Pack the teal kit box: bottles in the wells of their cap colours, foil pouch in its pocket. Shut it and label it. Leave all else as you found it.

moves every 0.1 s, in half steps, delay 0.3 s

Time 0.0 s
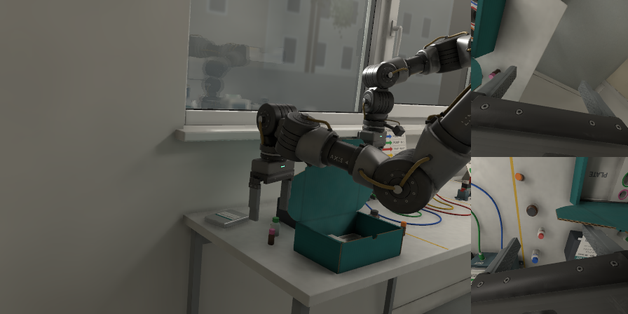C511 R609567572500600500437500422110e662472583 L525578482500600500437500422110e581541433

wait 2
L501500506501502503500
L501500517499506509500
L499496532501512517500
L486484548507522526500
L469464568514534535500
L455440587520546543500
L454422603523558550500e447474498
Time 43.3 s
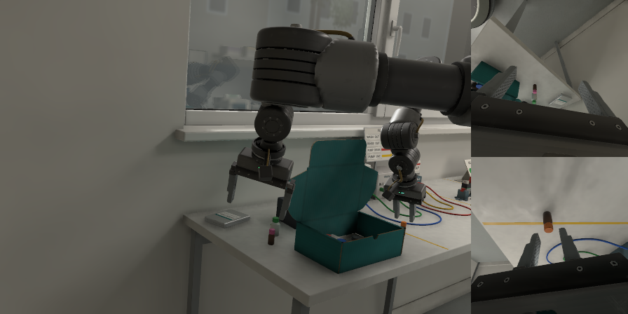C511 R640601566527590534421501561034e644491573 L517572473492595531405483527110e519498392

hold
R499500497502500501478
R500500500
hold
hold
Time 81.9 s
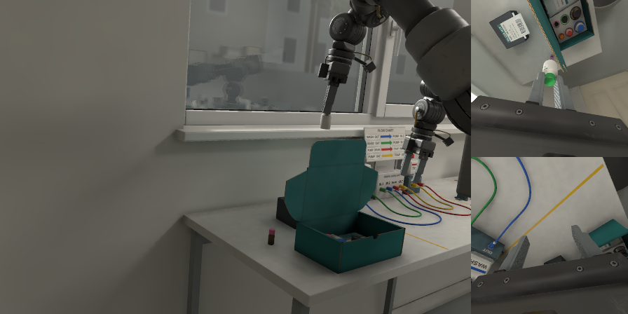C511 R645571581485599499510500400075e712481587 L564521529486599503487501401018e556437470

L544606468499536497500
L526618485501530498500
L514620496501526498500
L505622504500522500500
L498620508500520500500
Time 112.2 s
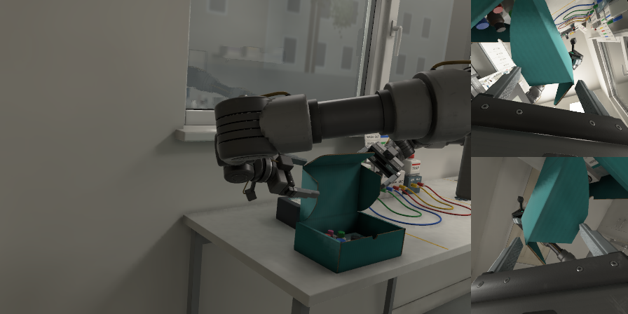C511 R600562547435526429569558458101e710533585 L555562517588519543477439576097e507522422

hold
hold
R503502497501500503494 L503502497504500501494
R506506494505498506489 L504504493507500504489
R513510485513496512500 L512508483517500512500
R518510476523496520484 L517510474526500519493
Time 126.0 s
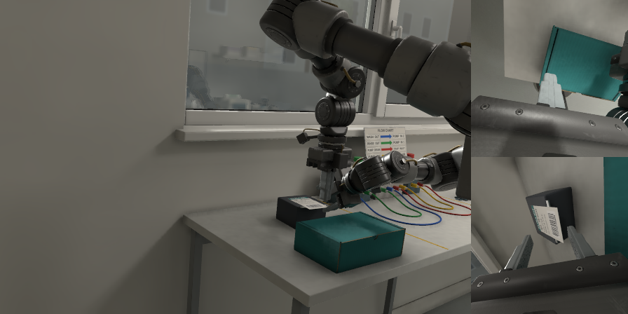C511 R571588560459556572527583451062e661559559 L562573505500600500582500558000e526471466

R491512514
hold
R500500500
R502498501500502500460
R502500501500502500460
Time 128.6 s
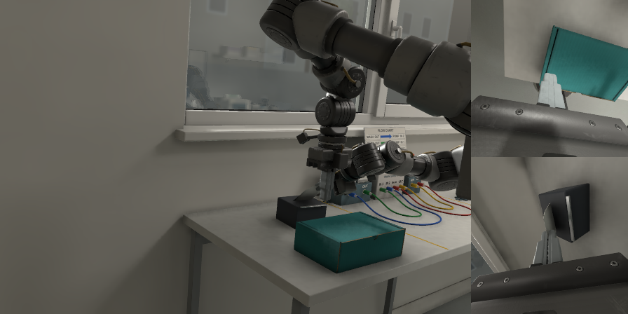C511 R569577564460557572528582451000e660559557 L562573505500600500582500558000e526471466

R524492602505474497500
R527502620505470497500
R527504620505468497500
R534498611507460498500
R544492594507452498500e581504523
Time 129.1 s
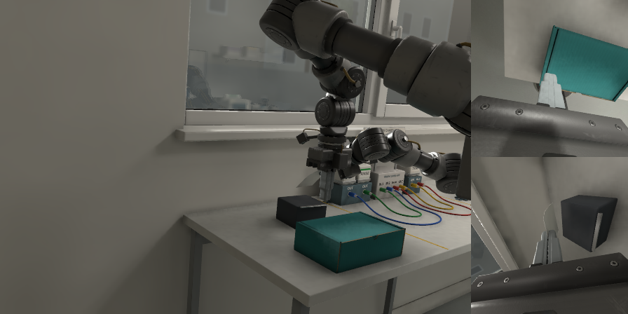C511 R573571579451556567536583458000e669561561 L562573505500600500582500558000e526471466

R555488557504444499500e583492528
R562482516502438501500
R564476470498436499500
R566472439496434499500
R565470414496436501500
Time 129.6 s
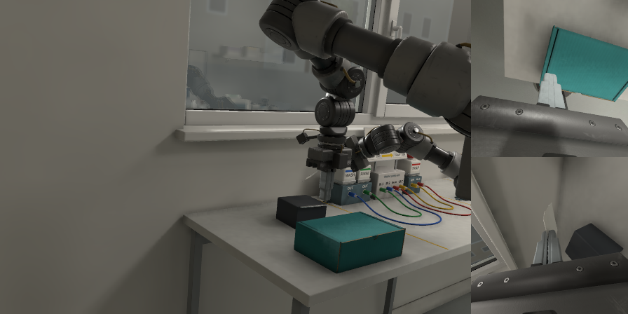C511 R585569601427554542551584481000e693562569 L562573505500600500582500558000e526471466

R566470399494434500500
R563470386494434500500
R561472379493436502500e555460519
R552478370493438502500e543464516
R543484365493440502500e529464515
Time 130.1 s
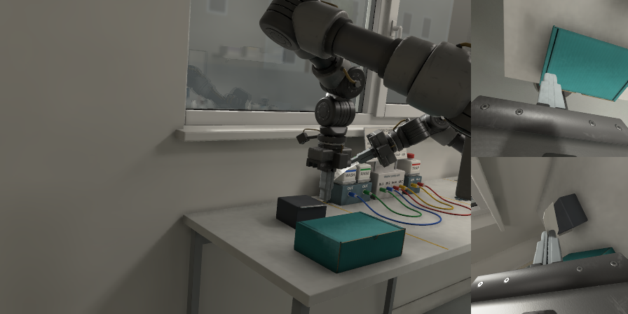C511 R600563584416555501555584505000e708556574 L562573505500600500582500558000e526471466

R518496363494446500500e493486508
R494510368494456500500
R461526379496470501500
R437538394498484499500
R424546409498494499500
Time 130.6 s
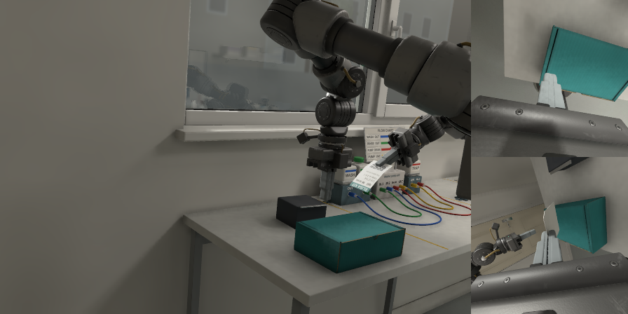C511 R610559552425553460546585526000e717548577 L562573505500600500582500558000e526471466

R421548418
R433542433
R447530448
R471516472
hold
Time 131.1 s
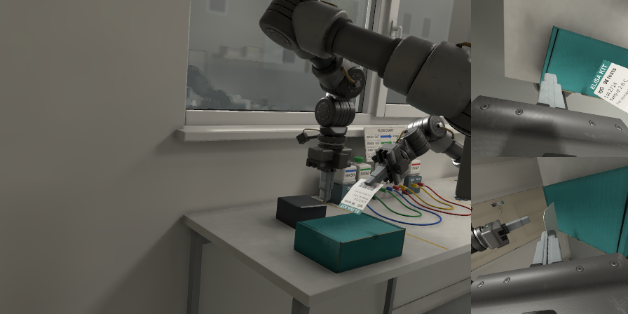C511 R594569529430552451543585529000e698558572 L562573505500600500582500558000e526471466

hold
hold
hold
R504518501 L512514508
R510538503 L527528519500502500500
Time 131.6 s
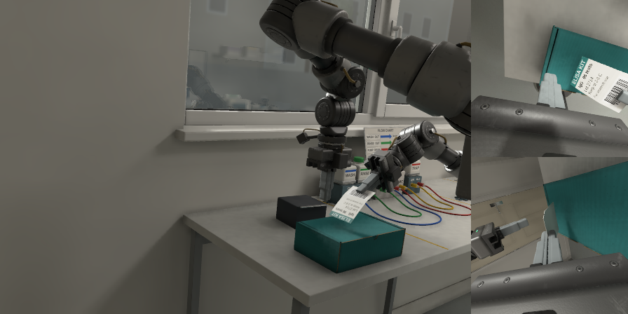C511 R589572524430552451543585529000e691562568 L562573505500600500582500558000e526471466

R513554506502502501500 L543540528
R514554509 L548544534500502500500
R513552506 L552548535500502500500
R511544506500502500500 L549550532500504500500e537534556
R507536504 L542548528
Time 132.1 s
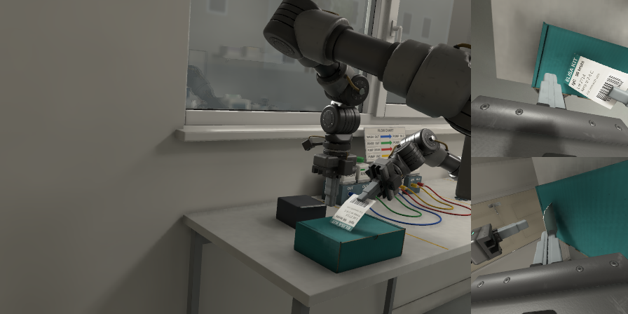C511 R591581525430552452543585530000e696566565 L569579510500600500582500557000e530476475

R507528504 L533544523500502500500
R504516501 L520538515
L508532507
L500522500
L499516497
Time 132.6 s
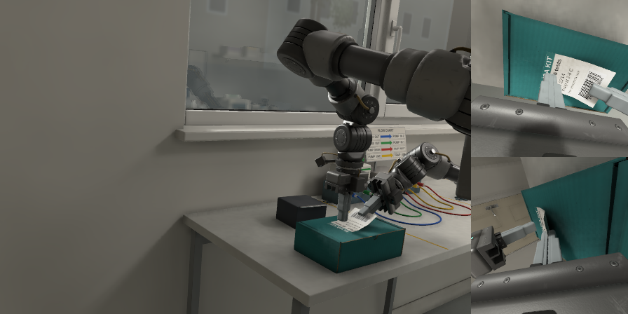C511 R593589526429552453543585529000e700570562 L578591516500600499584501555000e538485486

hold
L500504500
hold
hold
R502500501500500500512
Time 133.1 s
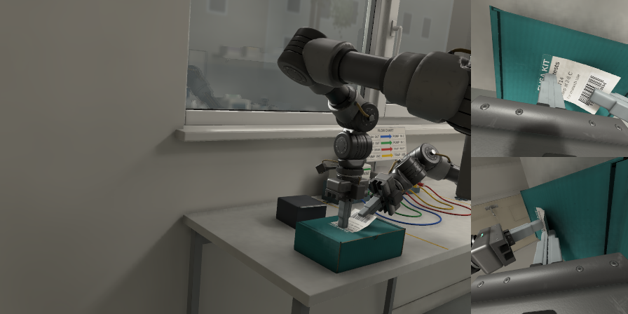C511 R593589526429552453543585529000e700570562 L578594516500600500584500555000e538488487

hold
hold
hold
hold
hold
hold
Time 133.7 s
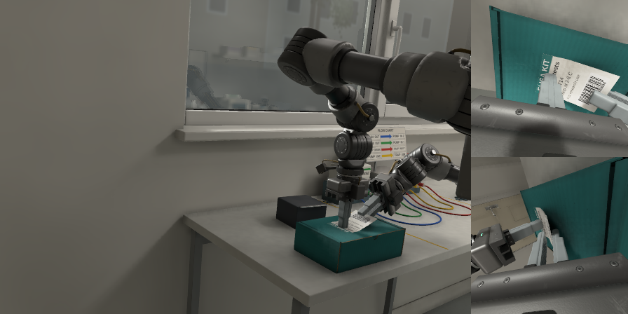C511 R593589526429552453543585529012e701570562 L578594516500600500584500555000e538488487

hold
R505500504
R519498514
R531498522
R538496527
R534490532500500500508 L503498503500500500510
R526480544 L510484507500500500507
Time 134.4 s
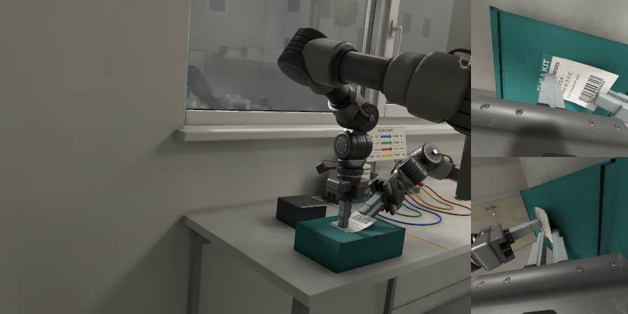C511 R595589527429552453543585529012e702570562 L578594516500600500584500555000e538488487

R507468557500500500523 L527478519501500498520
R488456565 L545482529
R478454564500500500510 L554496534498500499524
R476458555 L549508532
R484472539 L533516523500500500500
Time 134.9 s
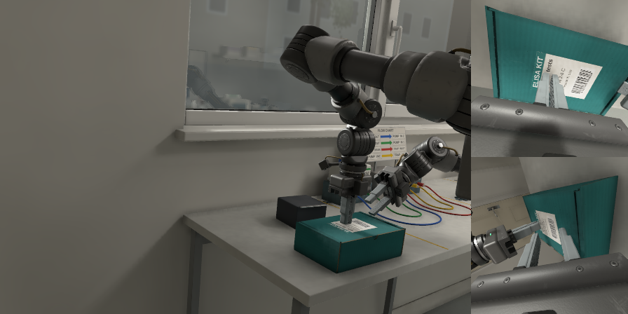C511 R600583539429552453543585529035e708563569 L583591519500600500584500555008e542486490

R490484518 L516520509
L504516501
hold
hold
hold
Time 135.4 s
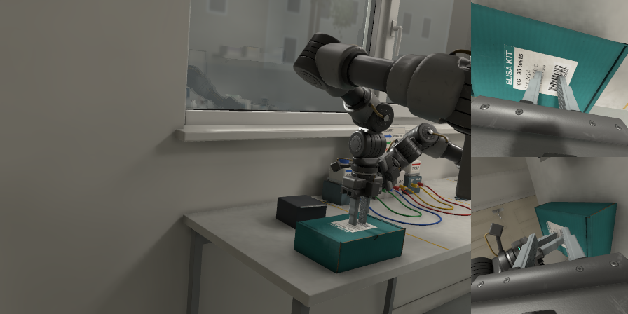C511 R597577548429552453543585529044e704557573 L590594524500600500583500555028e548489495

hold
hold
R500502500
hold
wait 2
L498486499e504484499
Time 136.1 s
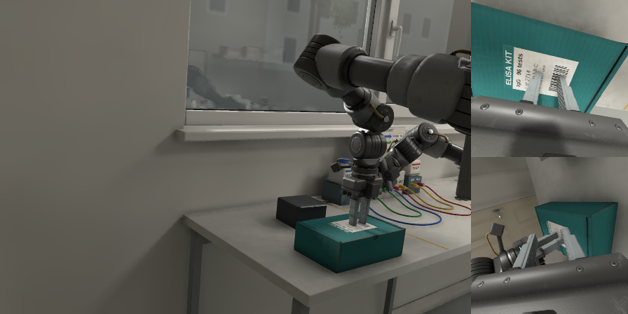C511 R597577547429552453543585529044e704557573 L590594524500600500583500555028e549490495

L497466497500500500504
L490444493
L480438483500500500512
L460436473
R498500499 L446442464500500500510
L435444459
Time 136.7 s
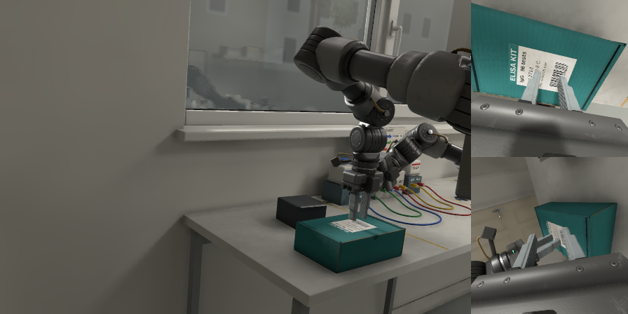C511 R597577548429552453543585529044e704557573 L589588523500600500583500555032e548484494

L436448457498500499505e452454434
L444456464e462460442
L460468473
L478482485
hold
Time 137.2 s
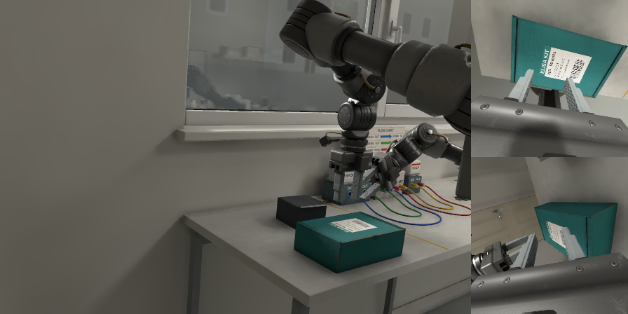C511 R597577548429552453543585529044e704557573 L577574515500600500583500555055e537472480

hold
hold
hold
hold
hold
